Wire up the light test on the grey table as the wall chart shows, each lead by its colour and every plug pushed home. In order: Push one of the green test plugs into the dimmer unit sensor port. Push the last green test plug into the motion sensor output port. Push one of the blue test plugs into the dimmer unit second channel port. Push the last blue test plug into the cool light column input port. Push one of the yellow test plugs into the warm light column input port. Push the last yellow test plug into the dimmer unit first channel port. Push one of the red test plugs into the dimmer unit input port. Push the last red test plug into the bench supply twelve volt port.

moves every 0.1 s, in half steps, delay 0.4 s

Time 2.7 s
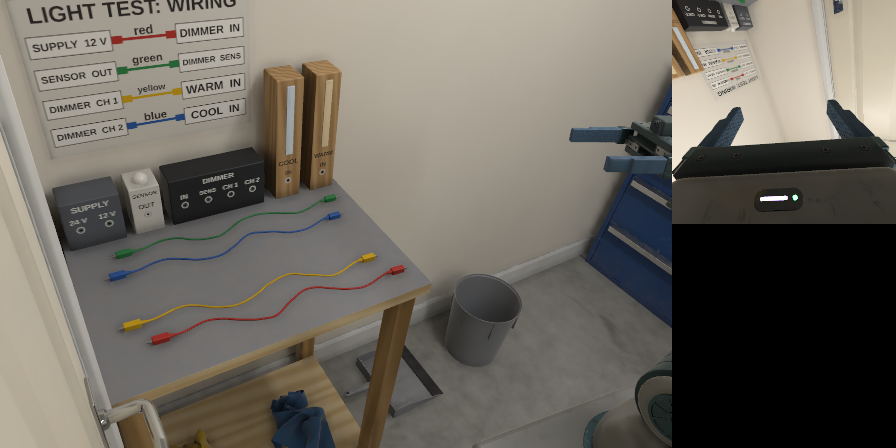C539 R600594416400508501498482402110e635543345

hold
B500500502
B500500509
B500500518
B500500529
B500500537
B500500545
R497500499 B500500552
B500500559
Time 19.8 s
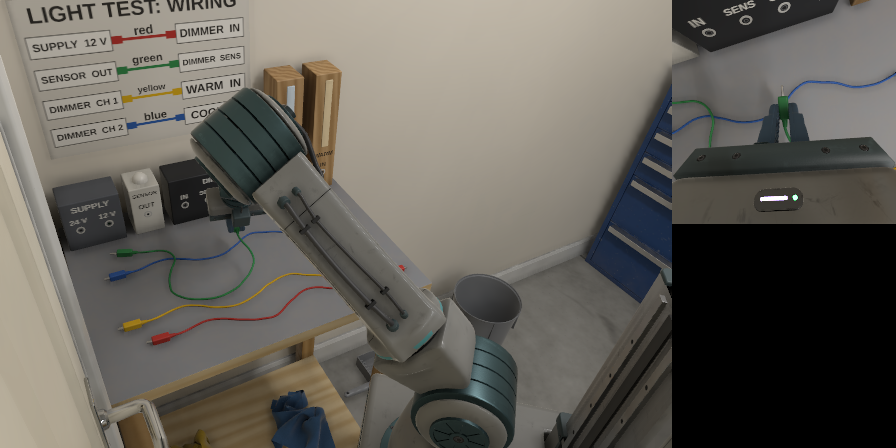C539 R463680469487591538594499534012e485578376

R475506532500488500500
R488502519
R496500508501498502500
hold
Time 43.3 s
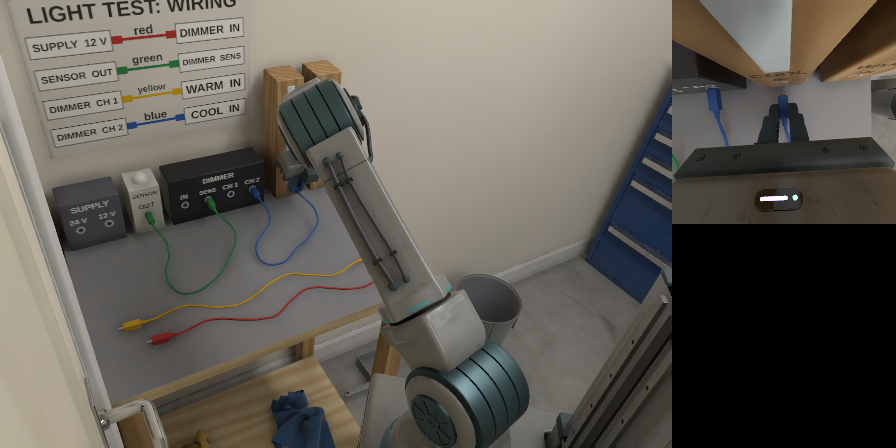C539 R494682509481592534587500549012e503589410

R488500515
R493500509
R497500503
R498500501
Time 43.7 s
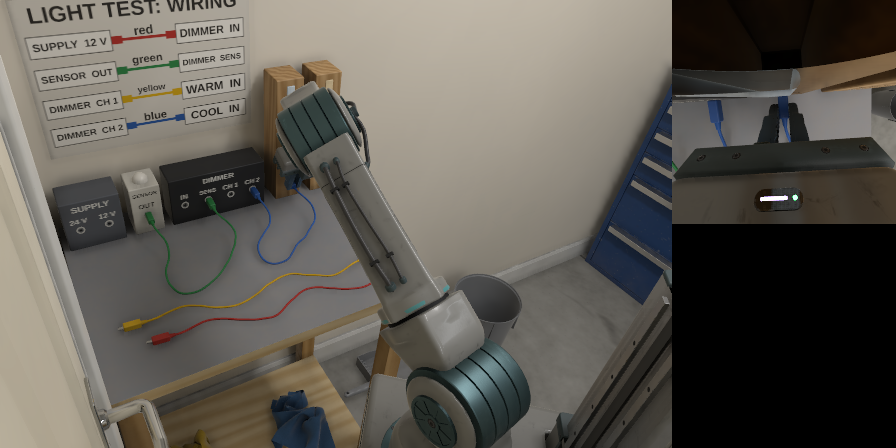C539 R493682511482593532587500549012e503593412

hold
hold
R498500501502500499516
hold
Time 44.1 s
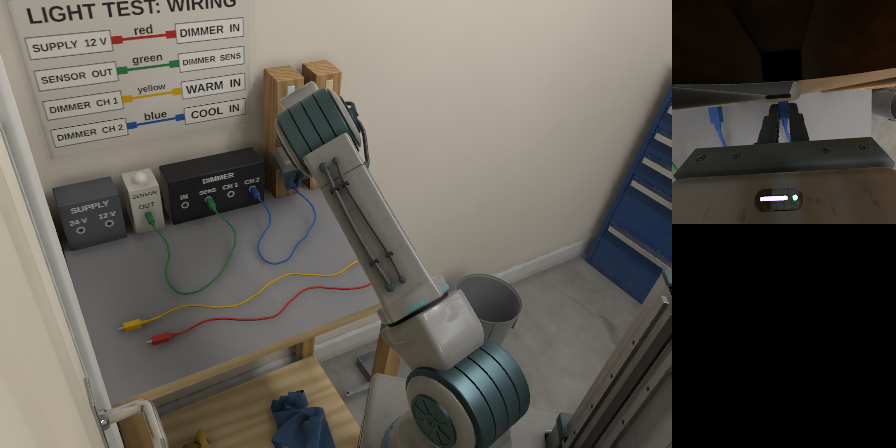C539 R493682511481592534587500549012e503591411

hold
hold
R501496497
R509482484501506502500e494482483
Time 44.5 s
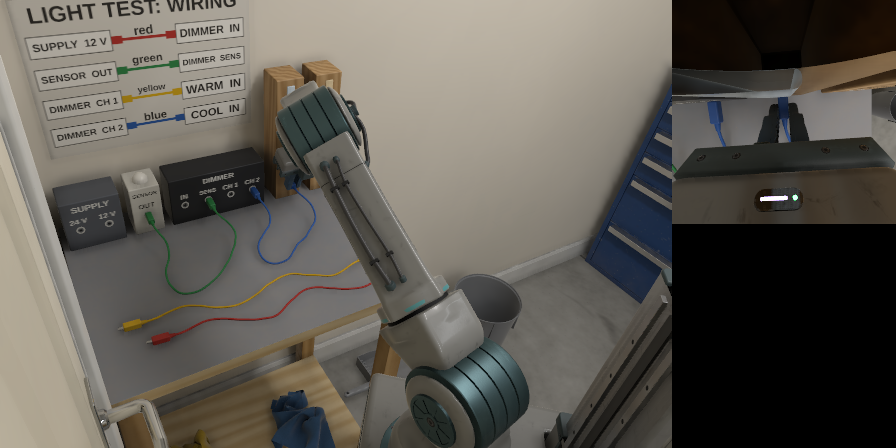C539 R493682511482592535587499548027e503591411

R520464467500514500500
R530454453500532500500
R539454446498548501500
R543460441498554501500
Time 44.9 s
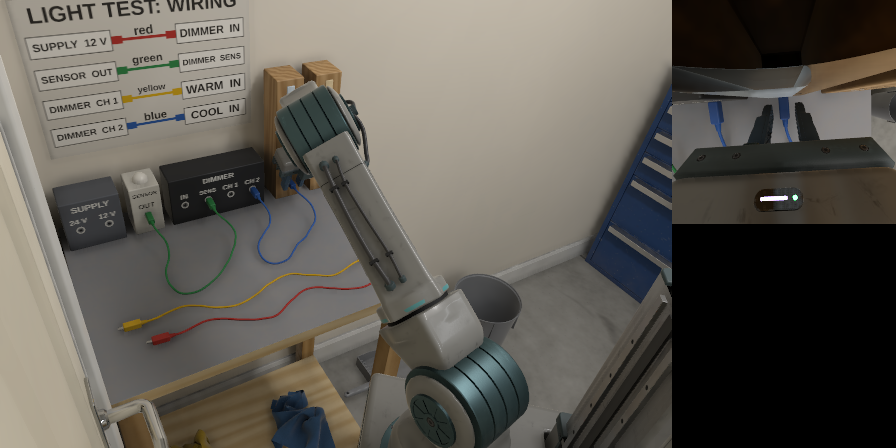C539 R494681510482592535588500547028e502589409

R549466439497556499500
R552474437499558498500
R554482437499558498500
R555490434498558501500e458502447
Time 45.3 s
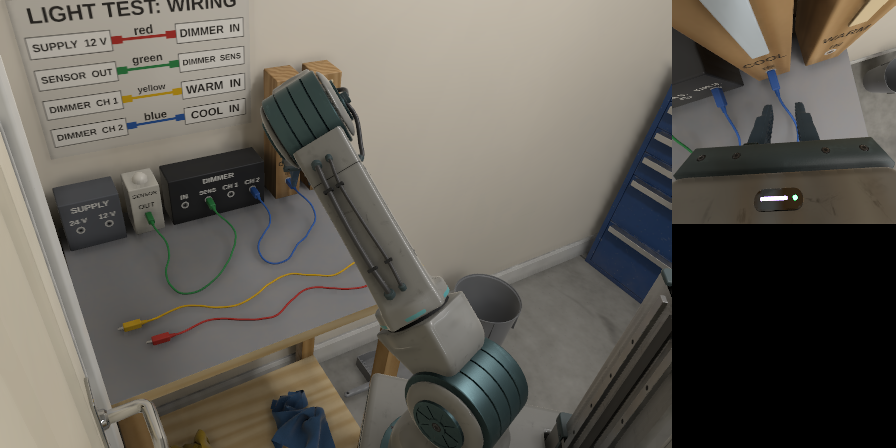C539 R501672499492592538598500519028e498580397

R558496435498558501500
R557504438498558501500
R557512438498558501500
R555522439498558501500
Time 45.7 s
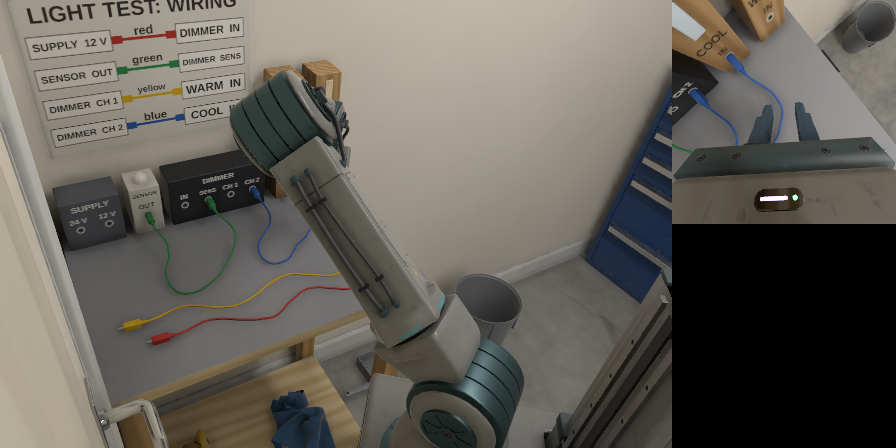C539 R512668485508592537597500477028e490577384

R552532442497558499500
R547542448497556499500e459552497
R542548456500552500500e464554506
R529546469500540500500e474546511
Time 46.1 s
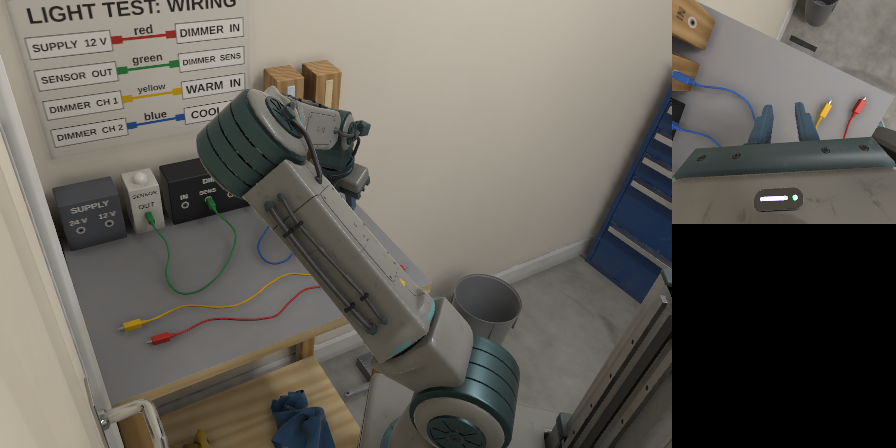C539 R524670472522593530579501439028e483581378

R518538479500526500500e483534512
R509522490500514500500
R503508497
hold
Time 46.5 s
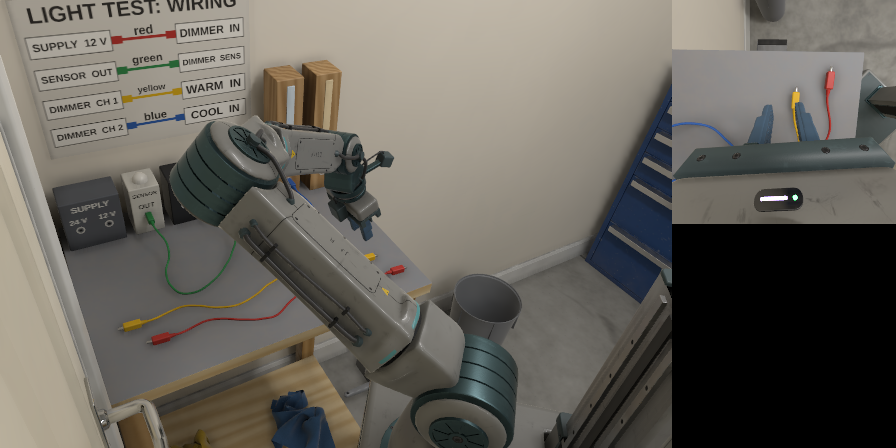C539 R533680462531593519552500414028e476591378

hold
R501520497498502501500
R503540497
R504544499498502501500
R502536499500502500500
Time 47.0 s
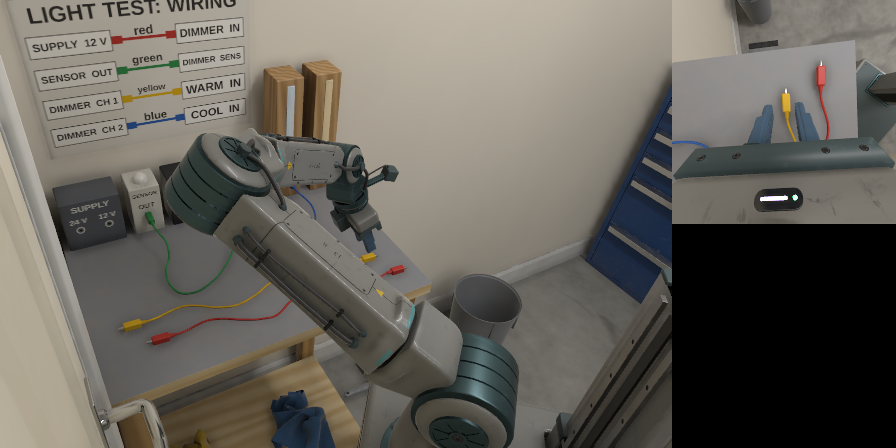C539 R534683461532593517546500411028e475593379

R502528499
R502520499
hold
hold
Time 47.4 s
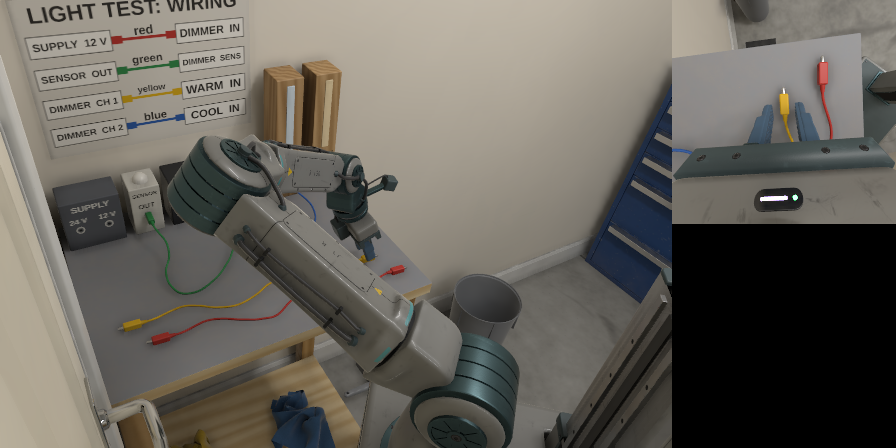C539 R534690461532593516545500411028e474597383

R500504500
R500506500
hold
R500508500
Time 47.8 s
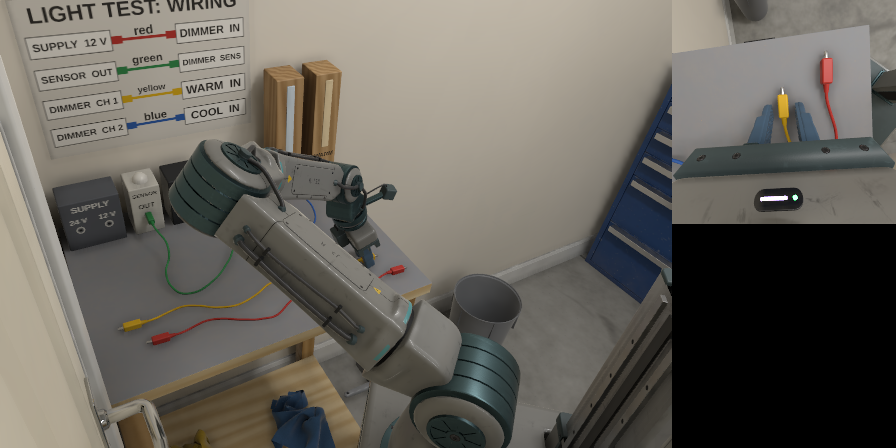C539 R535693461532593516545500410028e474598383

hold
hold
R500504500
R500502500500500500472
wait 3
R498498501500498500500
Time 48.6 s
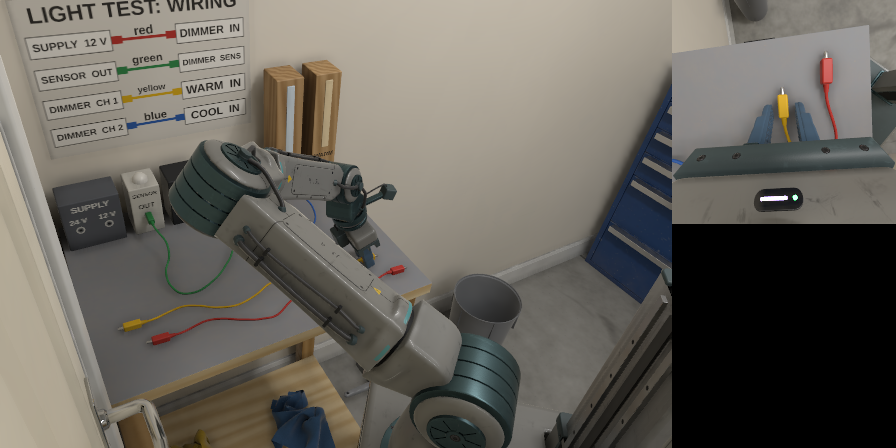C539 R535693461533593516545499410012e474598383

R499478504500490500500
R497456510500478500500
R494444525500462500500
R489446542500450500500e538444500
R484456558500444500500e545450514
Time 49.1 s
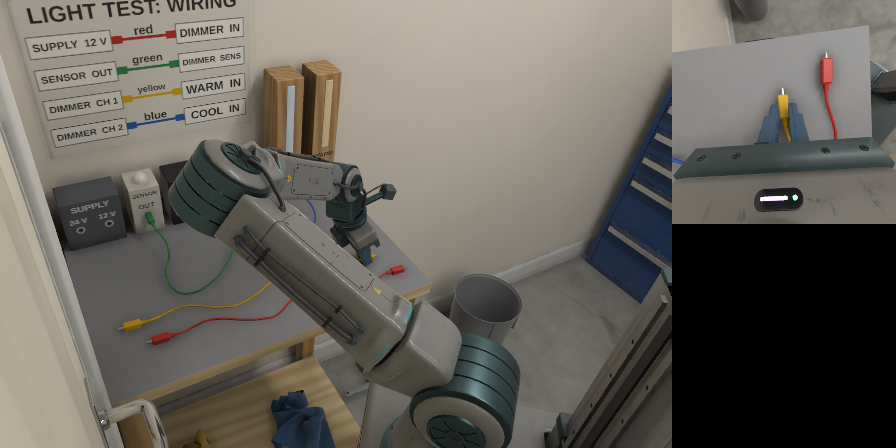C539 R534692461532593517547499412012e475596383

R481466568500442500500e552456527
R479476573500440500500
R478484576500440500500
R476490576500440500500
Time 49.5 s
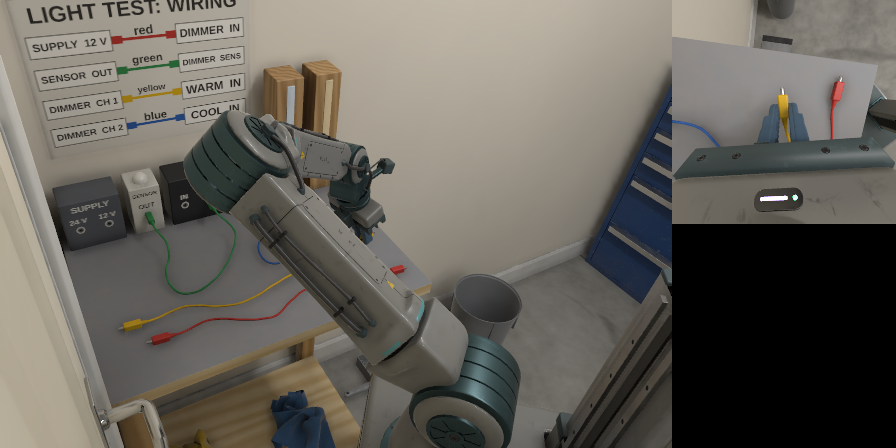C539 R532681469525593526574499433012e482585383

R476496576500440500500
R476500576501440502500
R475506574501440502500e554512559
R473510575501442502500
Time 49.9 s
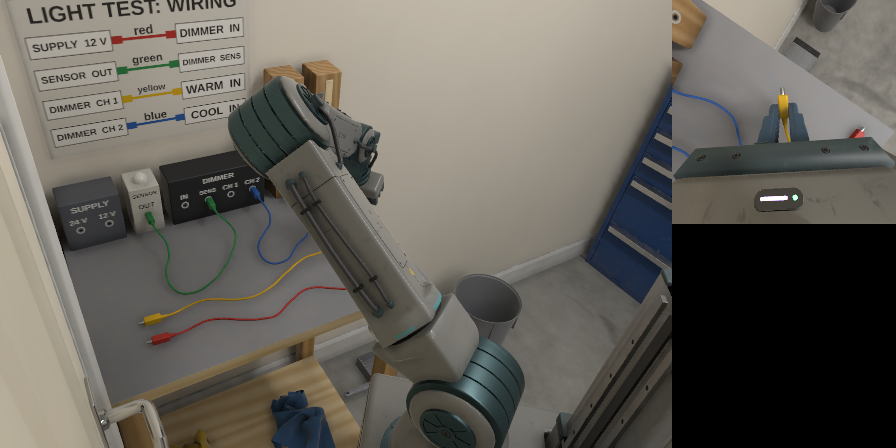C539 R527677485511593534596499471012e495579392

R472516573500442500500
R474518566500446500500
R477520557499454503500
R478520546499470503500
